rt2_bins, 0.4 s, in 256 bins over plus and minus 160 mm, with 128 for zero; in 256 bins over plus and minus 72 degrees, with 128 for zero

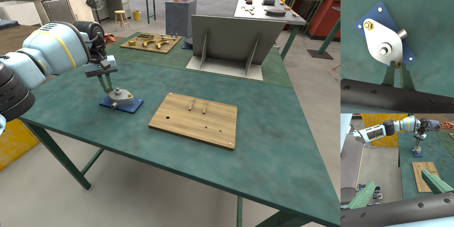R 345 -166 397, 14 81 -57, 98 -4 19, 110. L 678 387 68, 1 -2 -100, -59 80 -2, 12. Camera 207 18 423, 72 16 -68, 22 -98 0

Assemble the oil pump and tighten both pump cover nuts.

0 128 128 128 128 128 128 0 128 128 128 128 127 110 192
